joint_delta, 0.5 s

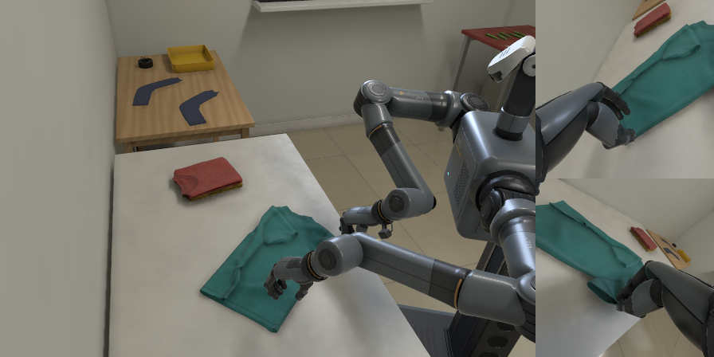R joints 101 15 -94 119 68 -102 149, 389 119 853, 5 -4 -100, 90 -43 6, 0, tips 16 38 125, 24 50 125, 6 50 126, -13 48 121. L joints 7 99 -19 125 75 -39 25, 524 339 871, 1 0 -100, -94 33 -1, 28, tips 17 -25 123, 25 -69 124, 6 -69 125, -15 -69 121. Torso joints 555. Base. Camera 464 999 1671, 15 -80 -58, -98 -19 2

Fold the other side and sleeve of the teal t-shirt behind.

R512591529528499555380500t502516495i499490497m500494498r499500500 L500498499500497500501499t500500500i500500500m500501500r500501500 T501 B500500500
